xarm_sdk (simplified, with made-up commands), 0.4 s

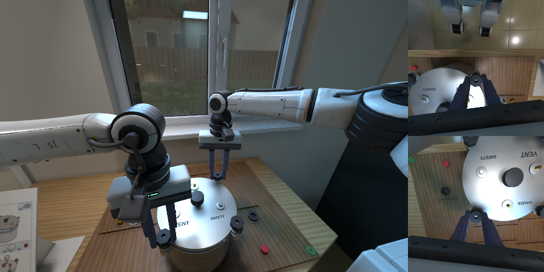R 548 -89 186, 0 0 -100, 11 99 0, 31. L 355 68 186, 0 0 -100, -24 97 0, 31. Base. Camera 162 -8 514, 91 -7 -41, -8 -100 0
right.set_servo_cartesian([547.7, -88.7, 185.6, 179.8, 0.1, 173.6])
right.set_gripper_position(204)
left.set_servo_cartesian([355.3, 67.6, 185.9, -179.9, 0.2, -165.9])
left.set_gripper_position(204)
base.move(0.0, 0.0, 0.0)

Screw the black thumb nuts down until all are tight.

right.set_servo_cartesian([547.7, -88.4, 185.4, 179.8, 0.1, 155.6])
right.set_gripper_position(152)
left.set_servo_cartesian([355.2, 67.8, 186.0, -179.9, 0.2, -184.3])
left.set_gripper_position(152)
base.move(0.0, 0.1, 0.0)
